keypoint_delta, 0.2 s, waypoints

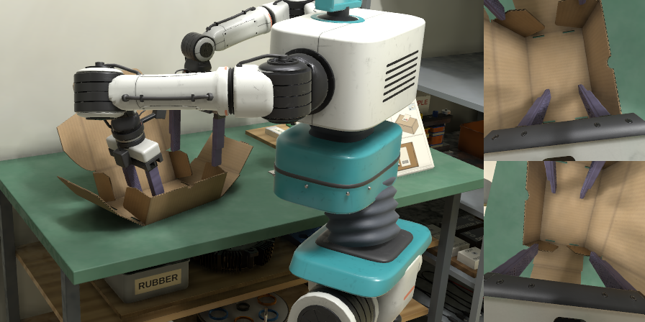R -86 615 1706, 0 100 1, -75 0 66, 128. L -182 690 1580, 21 95 23, 73 0 -68, 69. Base. Camera 707, 1 35 94, 100 -4 0

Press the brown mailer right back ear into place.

R499510501471499527530501472 L500510500503499497494500501 B500500500
